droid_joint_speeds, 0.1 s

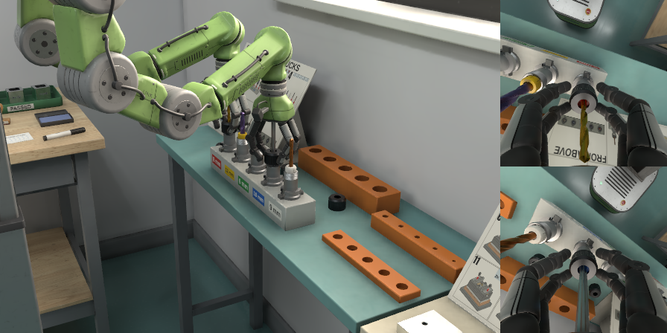R joints -20 1 45 64 123 143 17, 505 -46 132, 0 0 -100, -60 80 0, 36, tips 18 -26 146, 18 26 146, -18 27 146, -18 -26 146. L joints 0 -9 56 63 54 -141 -19, 505 200 132, 0 1 -100, -28 96 0, 37, tips 18 26 147, 18 -27 147, -18 -27 147, -18 26 147. Torso joints 844. Base. Camera -125 -1180 655, 41 82 -39, 89 -45 -1

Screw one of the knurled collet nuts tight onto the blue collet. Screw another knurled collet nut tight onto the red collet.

[0.01, -0.01, 0.07, -0.01, -0.08, 0.07, -2.20, 0.71, 0.000, 0.000, 0.000, 0.000, 0.000, 0.000, 0.000, 0.000, 0.000, 0.000, 0.000, 0.000, 0.00, -0.06, 0.13, -0.06, -0.02, 0.00, 2.12, 0.71, 0.000, 0.000, 0.000, 0.000, 0.000, 0.000, 0.000, 0.000, 0.000, 0.000, 0.000, 0.000, -0.012, 0.000, 0.000, 0.00]
